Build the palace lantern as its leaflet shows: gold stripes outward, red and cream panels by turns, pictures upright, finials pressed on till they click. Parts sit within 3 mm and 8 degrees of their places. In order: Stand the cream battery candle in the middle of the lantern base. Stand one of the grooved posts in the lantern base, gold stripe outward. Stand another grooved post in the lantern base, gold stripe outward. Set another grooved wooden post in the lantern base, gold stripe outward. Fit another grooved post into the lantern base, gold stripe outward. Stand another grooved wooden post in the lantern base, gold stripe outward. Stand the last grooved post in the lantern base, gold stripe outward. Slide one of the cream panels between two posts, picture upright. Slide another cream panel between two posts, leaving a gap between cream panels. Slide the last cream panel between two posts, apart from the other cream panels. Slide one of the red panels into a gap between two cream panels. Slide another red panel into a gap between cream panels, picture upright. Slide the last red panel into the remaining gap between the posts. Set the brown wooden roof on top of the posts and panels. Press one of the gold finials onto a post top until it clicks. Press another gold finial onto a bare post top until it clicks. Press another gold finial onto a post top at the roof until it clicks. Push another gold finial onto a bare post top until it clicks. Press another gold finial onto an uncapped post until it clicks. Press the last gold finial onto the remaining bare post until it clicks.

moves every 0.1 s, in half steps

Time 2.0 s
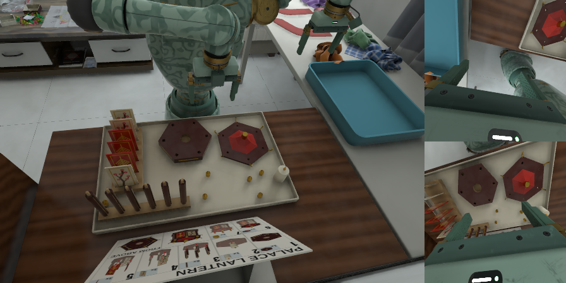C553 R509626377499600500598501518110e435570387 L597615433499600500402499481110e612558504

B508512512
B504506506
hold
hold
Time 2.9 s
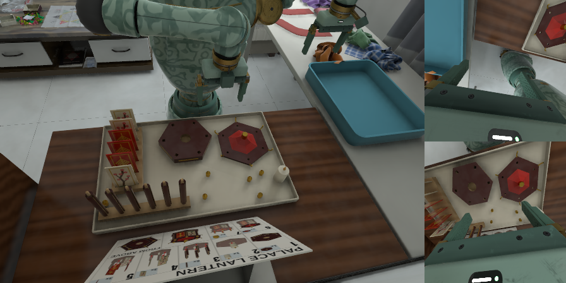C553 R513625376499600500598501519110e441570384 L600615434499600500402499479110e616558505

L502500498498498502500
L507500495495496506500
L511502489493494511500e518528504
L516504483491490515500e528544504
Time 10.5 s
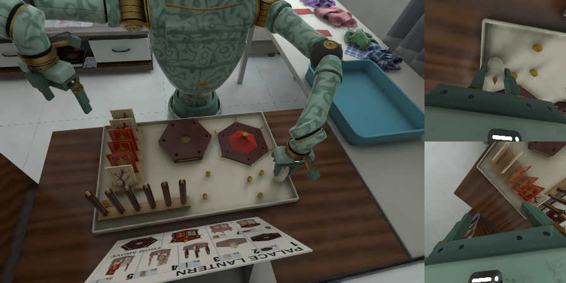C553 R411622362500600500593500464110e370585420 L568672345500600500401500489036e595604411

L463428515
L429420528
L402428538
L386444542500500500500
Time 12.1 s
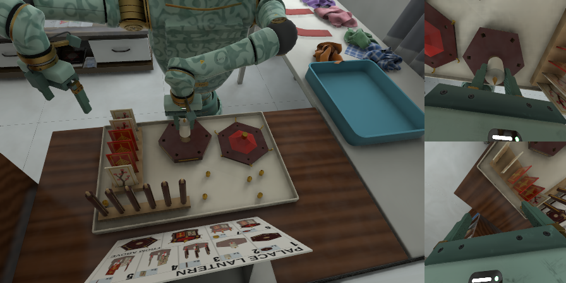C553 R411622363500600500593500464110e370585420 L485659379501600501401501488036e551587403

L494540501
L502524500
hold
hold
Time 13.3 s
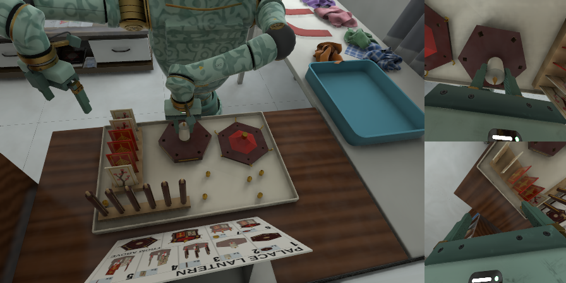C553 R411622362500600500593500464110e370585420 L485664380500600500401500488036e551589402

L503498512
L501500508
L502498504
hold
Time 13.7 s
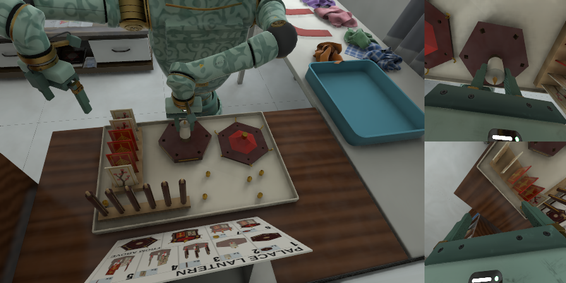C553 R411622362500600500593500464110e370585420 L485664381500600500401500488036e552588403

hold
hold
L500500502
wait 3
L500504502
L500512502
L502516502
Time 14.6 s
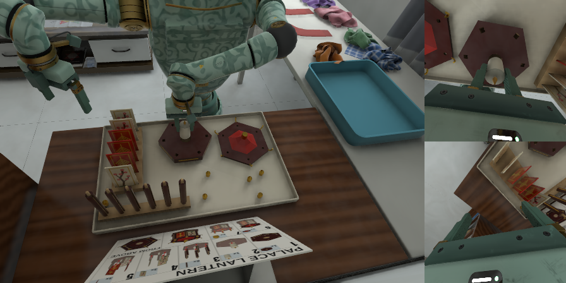C553 R411622363500600500593500464110e370585420 L485665382500600500401500488036e552589402

L502516502
L502514502
L500512502
L500512500
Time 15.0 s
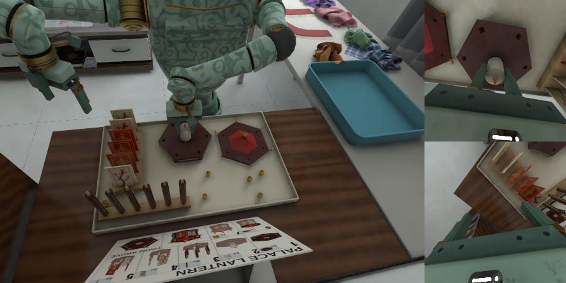C553 R411622363500600500593500464110e370585420 L486668382500600500401500488036e552591402

L500514500
L500518504
L500516504
L500510504
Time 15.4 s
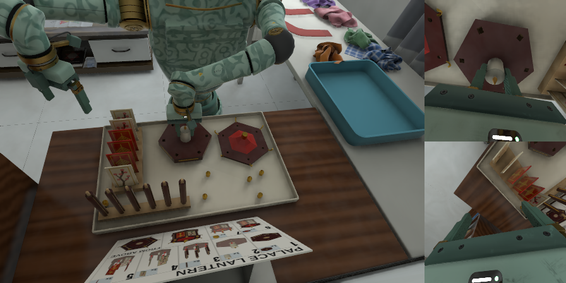C553 R411622362500600500593500464110e370585420 L486671382500600499401500488036e551593402

L500506504
hold
hold
L500502504502500500516
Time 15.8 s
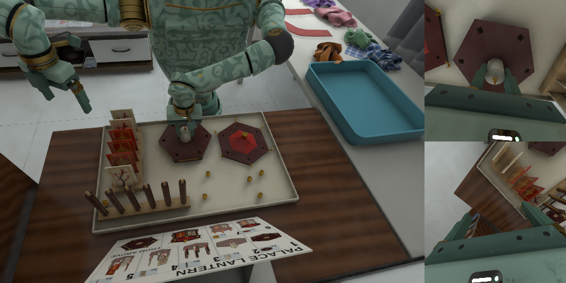C553 R411622362500600500593500464110e370585420 L486672382500600500401500488042e551593402

hold
hold
hold
L500494500
L500472500
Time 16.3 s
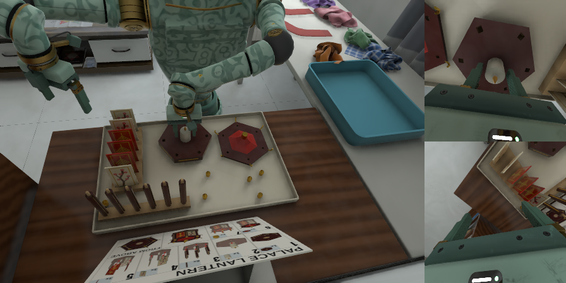C553 R411622363500600500593500464110e370585420 L485672382500600500401500488052e551594402

R504500500500500500460 L500444500
R523502490500500500460 L500410500
R548504474500500500460 L502386502
R578508457500498500466 L518382504
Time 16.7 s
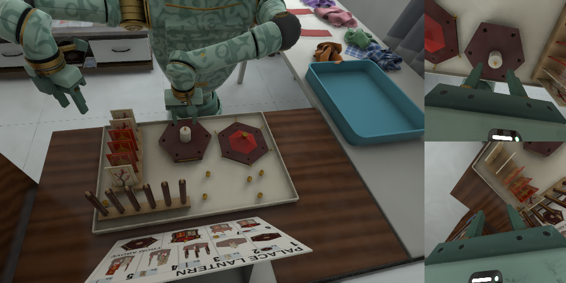C553 R418623359500600500593500464037e373583416 L486652382500600500401500488052e553583404

R601510445 L537392509
R614510440500498500500 L573414514
R618508438498498500500 L603436521
R620508436498496500500 L622456525
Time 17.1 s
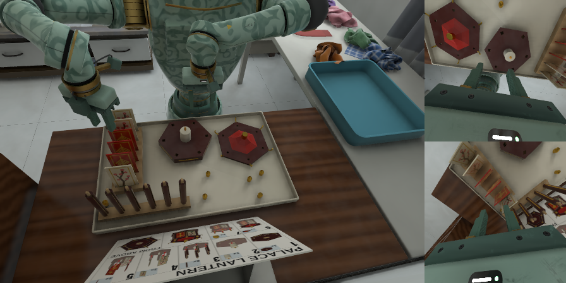C553 R437625348499600501594501466036e388577400 L499637384500600499401500488052e567571408

R618508436 L628468527
R618510436498496498500 L632478528
R616512436 L632482530
R618514436 L632486530
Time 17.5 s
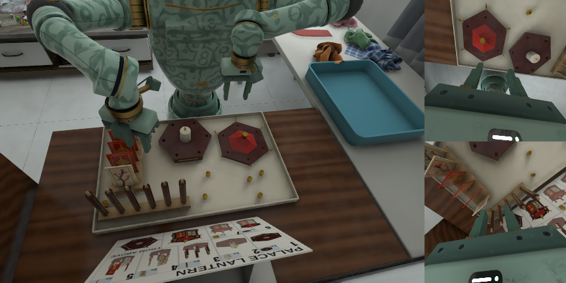C553 R465628332499600501595501468036e412577386 L529631390500600499401499488052e592568419

R616516438498498500500 L632488530
R610522439498496500500 L632488528
R597530446 L632488530
R565536464 L630486530502500498500
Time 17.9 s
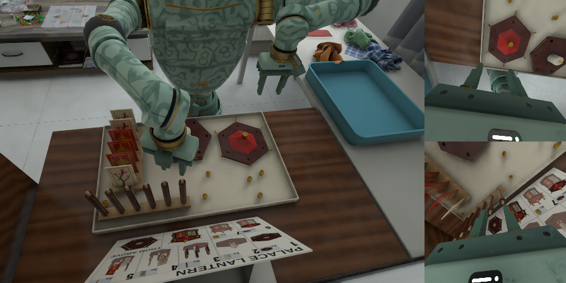C553 R486634321499600501595501470036e442582380 L556629396499600499401499488052e613571436

R534538481 L622484527
R509530491 L596484523502500498500
R502518496 L569488518
R498508500 L537492509
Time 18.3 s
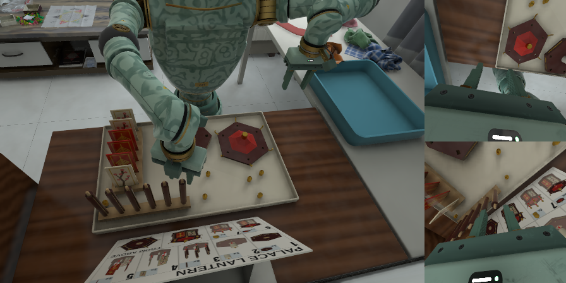C553 R489639319499600501595501470036e449587380 L574626399499600500401499489052e624576451

hold
L502500500
hold
hold
hold
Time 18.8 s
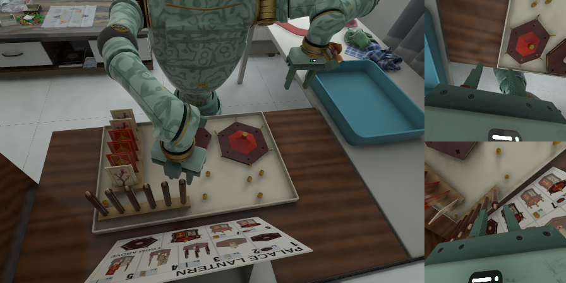C553 R488640319499600500595501470036e448587379 L575626399500600500401500489052e624576452

R500498502
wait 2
R500514504
R499530506
R499542506
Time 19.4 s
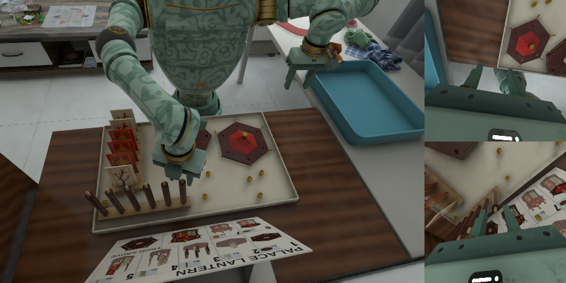C553 R489644320499600500595501470036e447588379 L575626399500600500401500489052e624576452

R500544504
R500538502
R500528502
R500518502
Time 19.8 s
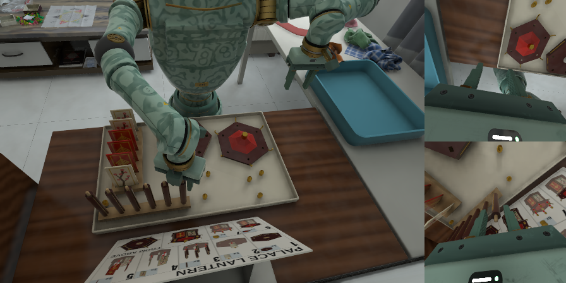C553 R489651320499600500595501470036e445592378 L575626399500600500401500489052e624576452

R500510502500500500464
hold
hold
hold
R498496500
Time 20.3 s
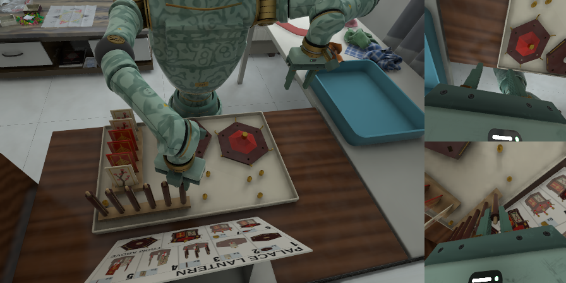C553 R489652320499600500595501470017e445593378 L575626399500600500401500488052e624576452

R498476500
R500450502
R501416508
R500398518500502500500
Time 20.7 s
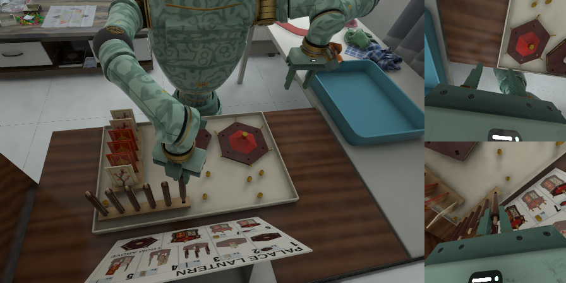C553 R489640321499600500595501470017e445588379 L575626399500600500401500488052e624576452

R502402550500508500500
R504422589500514500500
R504446619502520500500
R504464633504526500500
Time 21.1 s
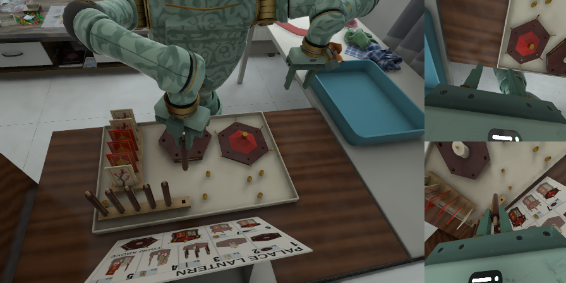C553 R490625339499600499591500459017e433575382 L575626399500600500401500489052e624576452

R504480637504528500500
R506488639502526500500
R506498641502526498500
R506506641504526500500
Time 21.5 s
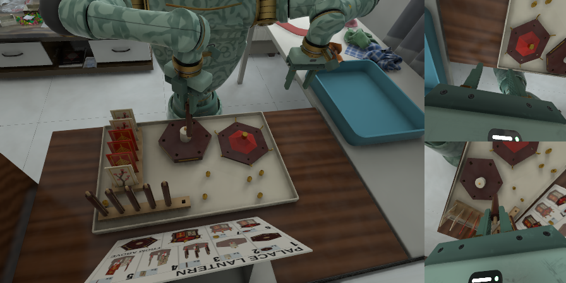C553 R491623368500600499582499443017e421572385 L575626399500600500401500489052e624576452

R506516637504528500500
R506526633502526500500
R505546623502522500500
R503564605504518500500
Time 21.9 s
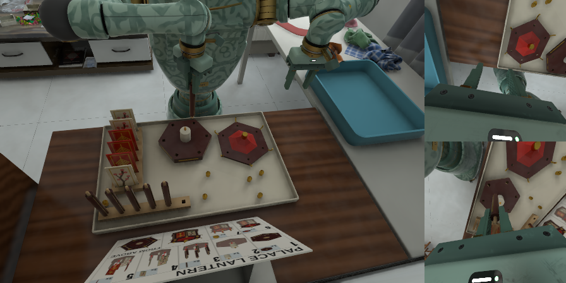C553 R492629391500600499572499431017e420575384 L575626399500600500401500488052e624576452

R502568566504512500500
R501562532
R501544510
R500524504500500498500
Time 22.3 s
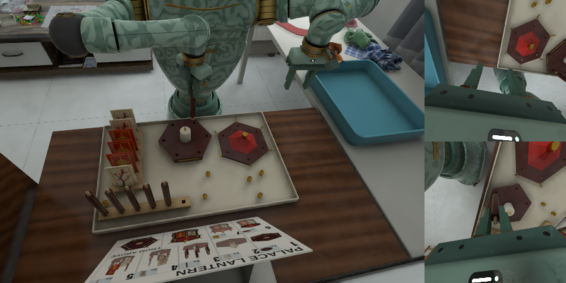C553 R493641400499600500568501427017e423582381 L575626399500600500401500489052e624576452

R500508502
hold
hold
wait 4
R502506500
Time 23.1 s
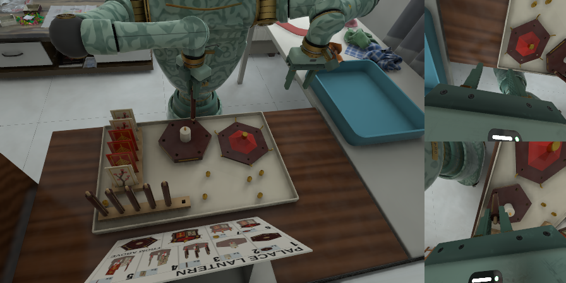C553 R493642400500600500568500427017e422583381 L575626399500600500401500489052e624576452

R502512498
R502514498
R502514498
R500512500
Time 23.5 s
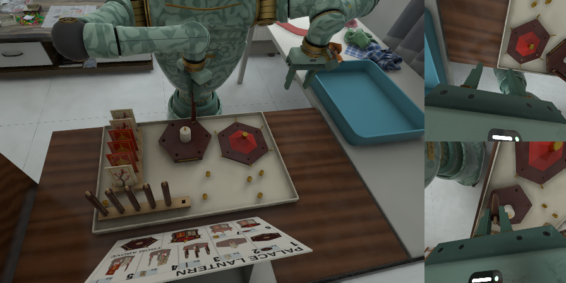C553 R493645399500600500568500427017e423585381 L575626399500600500401500489052e624576452

R500512502
R500512502
R500512502
R500514500
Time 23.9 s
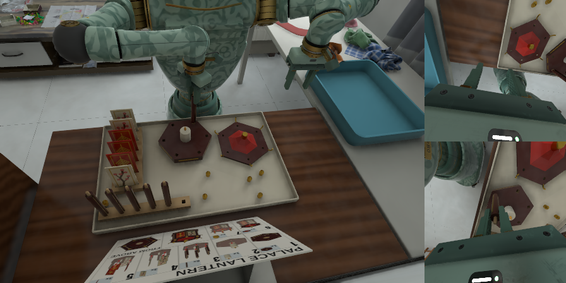C553 R493648400500600500568500427017e423587380 L575626399500600500401500489052e624576452

R500516500
R500512500
R500506502
hold
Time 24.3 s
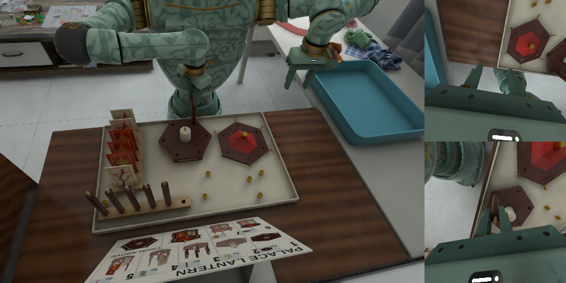C553 R493650400500600500568500427017e423588380 L575626399500600500401500489052e624576452

hold
hold
R498506500500500500515
hold
hold
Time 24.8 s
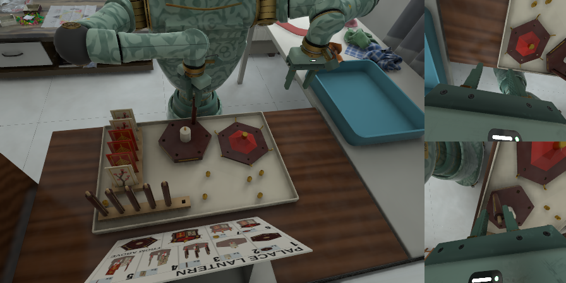C553 R493650399500600500568500427032e423588380 L575626399500600500401500489052e624576452

hold
R500490502
R500464502
R496432500
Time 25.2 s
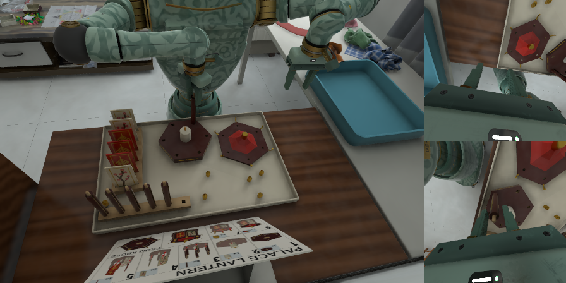C553 R493647399500600500568500427032e423586380 L575626399500600500401500489052e624576452

R492410495500498500500
R478408472500494500504
R457420438500488500500
R444440409500482500500
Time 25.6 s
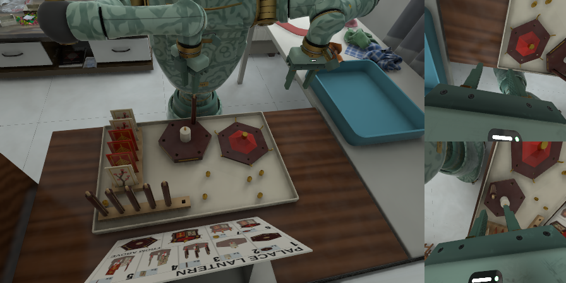C553 R490631395500600500571500429036e416576385 L575626399500600500401500488052e624576452

R441458392500478500500
R448472383500478500500
R457484376500476502500
R465492370498476502500
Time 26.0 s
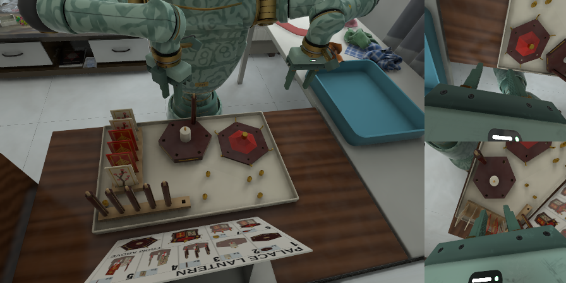C553 R479623373501600501580500440036e408573389 L575626399500600500401500489052e624576452

R474500367498476502500
R484506366498476500500
R494514365496476500500
R504526368496476502500
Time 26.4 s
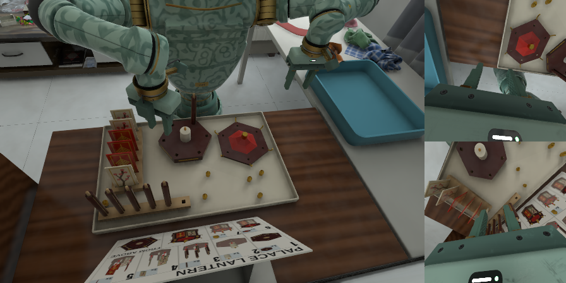C553 R474623342501600501590500457036e416574386 L575626399500600500401500488052e624576452

R513542373496478502500
R517556393496482502500
R515572425496488502500
R510576459
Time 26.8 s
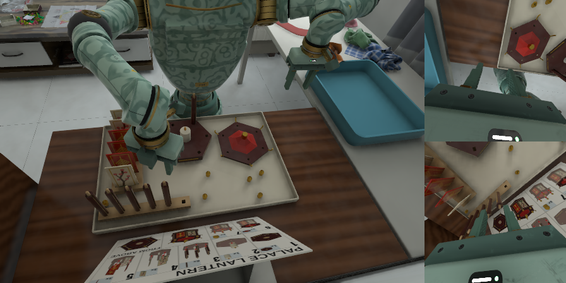C553 R477634321500600501595501469036e435582380 L575626399500600500401500488052e624576452

R504572482
R501562494
R500556500498500500500
R500544502
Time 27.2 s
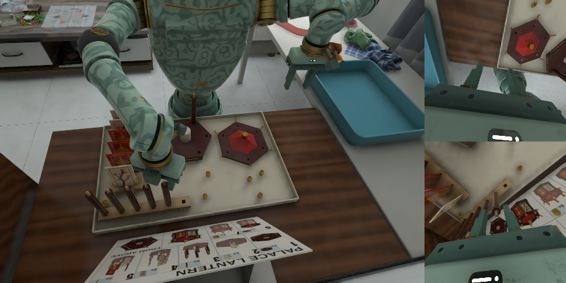C553 R477646318499600500595501470036e436589378 L575626399500600500401500489052e624576452

R500530502
R500514500
hold
hold
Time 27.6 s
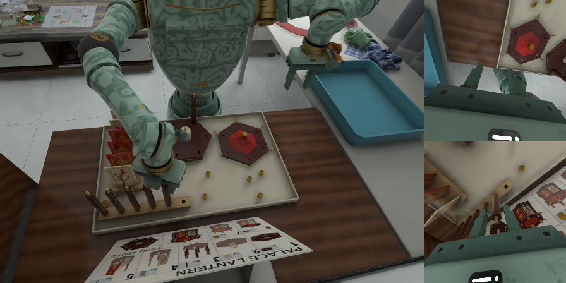C553 R477652318500600500595500470036e436592378 L575626399500600500401500488052e624576452

hold
R502504500
R504506498500500500464
R502506498
R500500500
